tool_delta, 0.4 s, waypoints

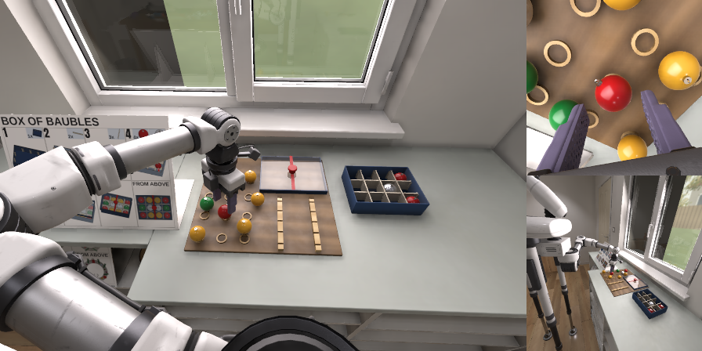R -103 490 388, -7 99 -8, 70 -1 -71, 51. Base. Head 16 45. Camera 560, 0 71 71, 100 0 0

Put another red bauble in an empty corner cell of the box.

R515489503469457502500 B500500500
